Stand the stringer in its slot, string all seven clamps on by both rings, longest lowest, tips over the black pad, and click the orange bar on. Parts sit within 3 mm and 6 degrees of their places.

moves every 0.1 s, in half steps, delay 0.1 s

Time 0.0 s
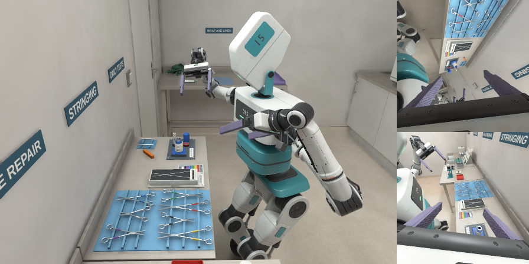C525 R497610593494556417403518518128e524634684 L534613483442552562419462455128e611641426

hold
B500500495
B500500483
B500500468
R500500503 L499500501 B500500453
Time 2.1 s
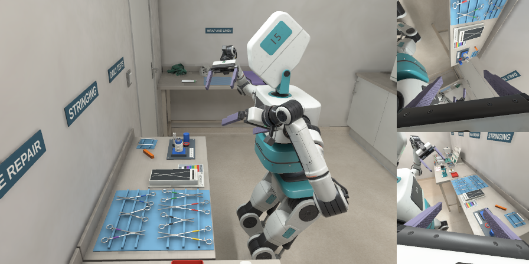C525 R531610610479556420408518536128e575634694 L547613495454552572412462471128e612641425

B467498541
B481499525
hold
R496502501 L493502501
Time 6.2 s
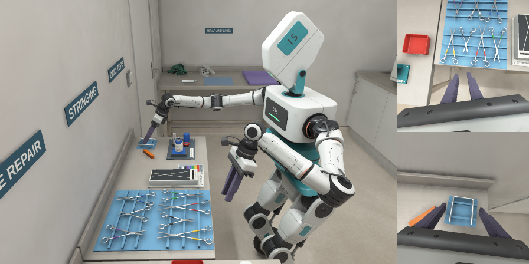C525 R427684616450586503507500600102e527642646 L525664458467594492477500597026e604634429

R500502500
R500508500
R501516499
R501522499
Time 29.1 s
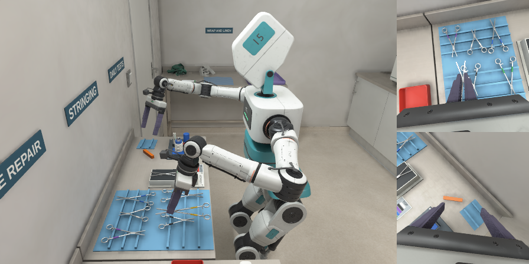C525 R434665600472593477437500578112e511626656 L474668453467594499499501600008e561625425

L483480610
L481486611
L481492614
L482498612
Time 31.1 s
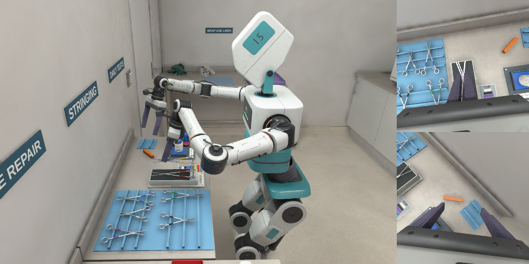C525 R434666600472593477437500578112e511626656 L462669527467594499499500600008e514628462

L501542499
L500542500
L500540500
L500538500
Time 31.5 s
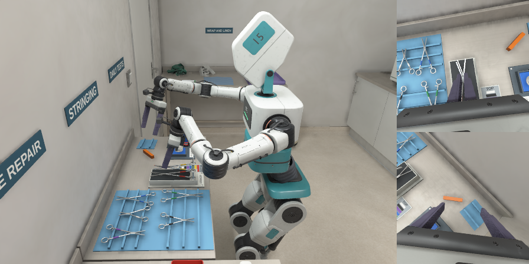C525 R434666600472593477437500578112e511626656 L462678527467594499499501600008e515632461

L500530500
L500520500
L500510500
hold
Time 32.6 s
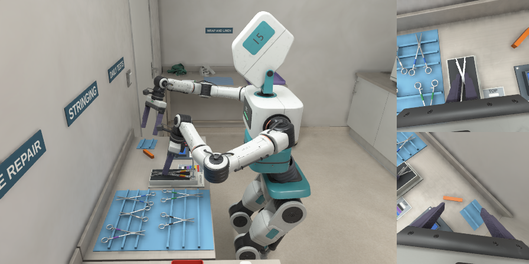C525 R434666600472593477437500578112e511626656 L462684527467594499499501600026e516635461

hold
hold
L501484499501496499500
L504470496503490500500
L511468488508474500500
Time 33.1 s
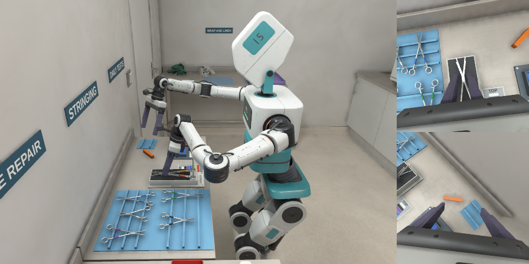C525 R434666600472593477437500578112e511626656 L462681527467594499497500600026e515633461

L518476478514458501500
L526484472518448500500
L527490470523440498500
L529494469526430499500
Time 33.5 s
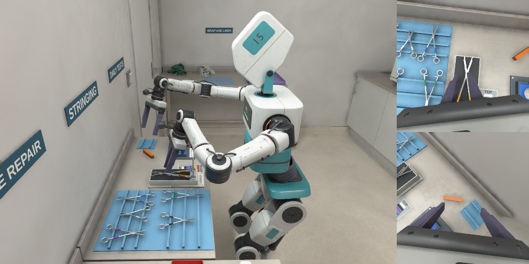C525 R434666600472593477437500578112e511626656 L467677522467594499465488593026e519634455

L527496468526424499500
L527498468528418499500
L527498470528412499500e523498472
L527498470531410499500e527494468
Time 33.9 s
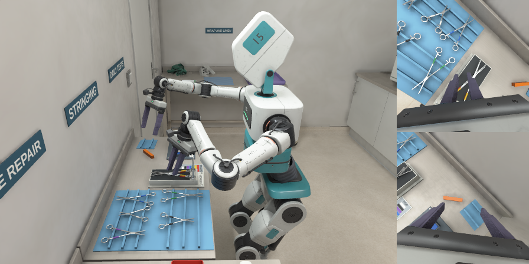C525 R434666600472593477437501578112e511626656 L473676515468595500420473553026e524635449

L526498469531408499500e529500469
L529502469531406499500
L529502469531406499500
L527504468531408499500
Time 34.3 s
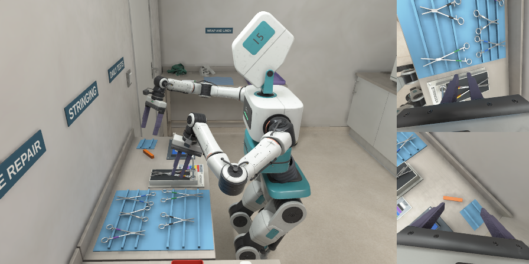C525 R434666600472593477437501578112e511626656 L479676508468595500407468482026e531637443

L527506468531410499500
L527506468528414499500
L527508470527418500500
L526514472526424499500
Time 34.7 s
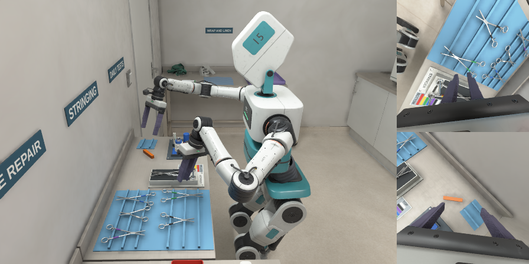C525 R434666600472593477437501578112e511626656 L485677501468595500440480423026e539639437

L524520473523430498500
L521526476520438498500
L518530481516448499500
L511534488511462501500
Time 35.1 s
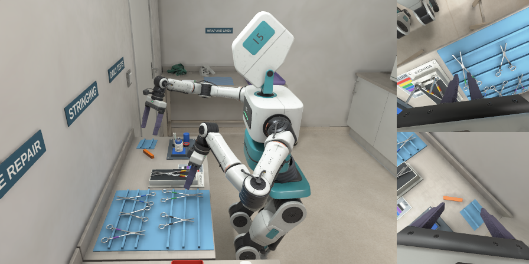C525 R434666600472593477437501578112e511626656 L490682495469595500485495401026e547640433

L505532493508476500500
L501520499
L500506500501498499500
hold
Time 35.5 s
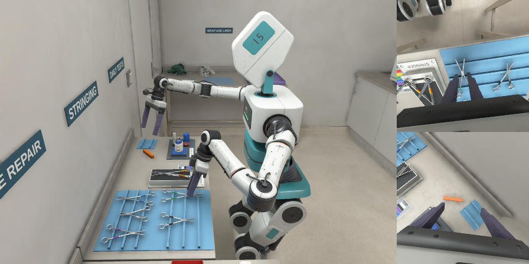C525 R434666600472593477437500578112e511626656 L491687494468595500501500400026e550641432

L500500500
hold
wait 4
L503506500
L503512500
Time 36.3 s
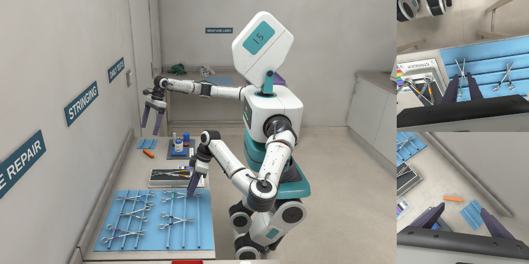C525 R434666600472593477437500578112e511626656 L491687494469595500501500400026e550641432

L501512499
L500510500
L500506500
hold
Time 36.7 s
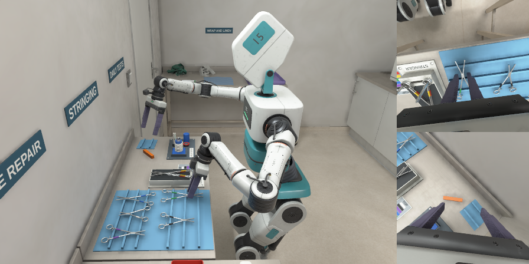C525 R434666600472593477437500578112e511626656 L491690494469595500501500400026e551642431

hold
L500500500499500501474
hold
L500500500500500500500
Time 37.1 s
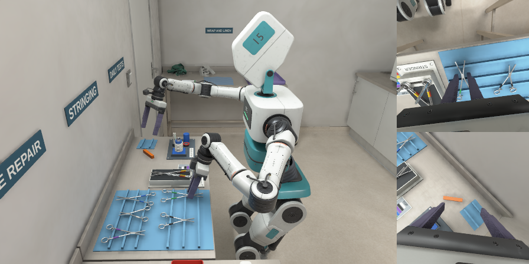C525 R434666600472593477437500578112e511626656 L491690494468595500501500400014e550642431

hold
hold
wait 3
L500482503500506500500
L500462503500516500500
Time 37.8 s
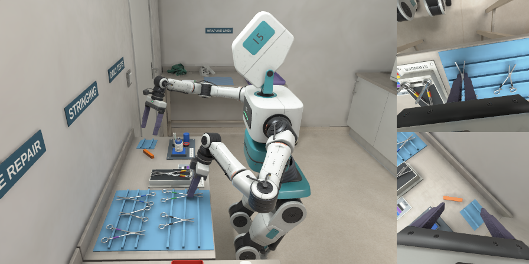C525 R434666600472593477437500578112e511626656 L492689494469595500500500400008e550641431

L497452505500532500500
L495448510500548500500
L494448514500562500500
L492450518500572500500
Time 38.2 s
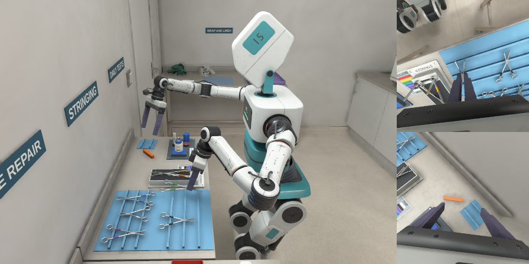C525 R434666600472593477437500578112e511626656 L491679496470595509472500404008e551637430

L487454525500582500500
L484458530500590500500
L481464533500596500500
L478470536500600500500
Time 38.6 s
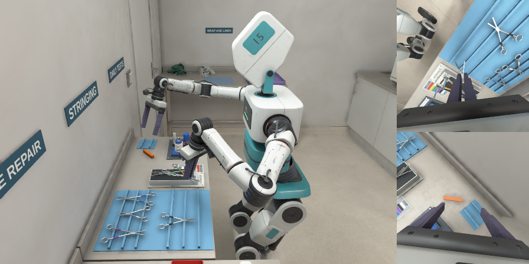C525 R434666600472593477437500578112e511626656 L488669501482595525420500440008e543637434

L478478538500602500500e429494547
L477484540501604501500e434464543
L475490538500604503500e435446547
L474494537500604503500e434444559
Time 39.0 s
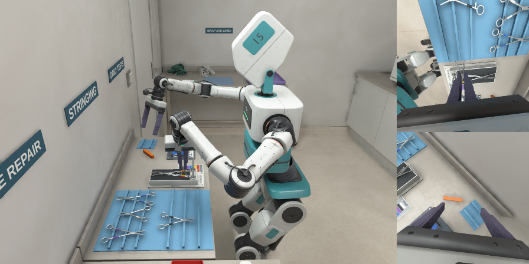C525 R434666600472593477437500578112e511626656 L483664510506595531401501514008e528630445

L473500535501600501500
Re503500503 L471502534501596501500e447424569
L468502534501590501500e455412573
L466496531503584503500e459428583
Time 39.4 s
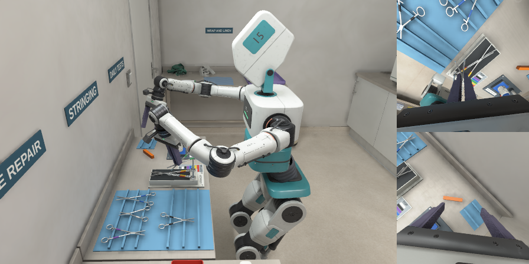C525 R434666600472593477437500578112e511626657 L477664518526595520436501577008e515616461

L468502534501576501500e464452589
L467506532500568503500e471464588
L470508530500554503500e479480575
L476510521501538501500e484494557
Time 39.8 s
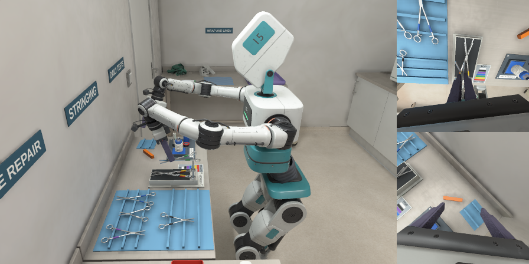C525 R434666600472593477437500578112e511625657 L470665525532595504486500599008e508608480

L487508512501520501500e493498531
L496504504500506500500
L500500500
hold
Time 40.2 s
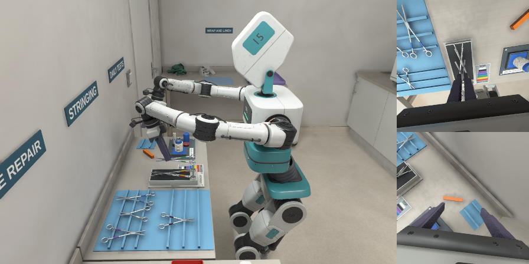C525 R434666600472593477437500578112e511625657 L467666527532595500499500600008e507608484

hold
L500508500
L500516500
L501528499
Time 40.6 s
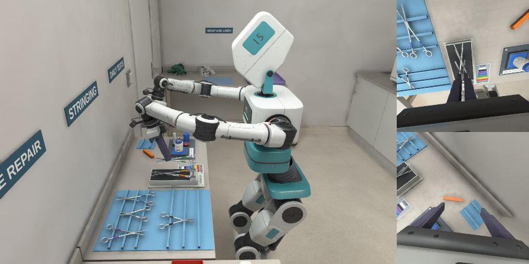C525 R434666600472593477437500578112e511625657 L467667527532595500499500600008e507609484

L500536500
L499540499
L499540499
L500540500
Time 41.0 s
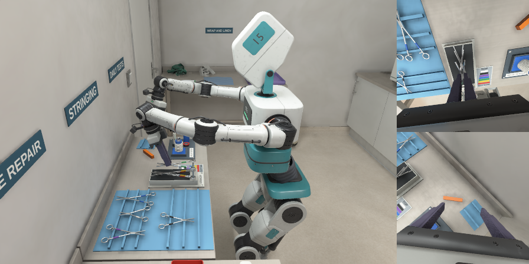C525 R434666600472593477437500578112e511625657 L467675527532595500499500600008e506613483

L500536500
L500528500
L500518500
L500508500
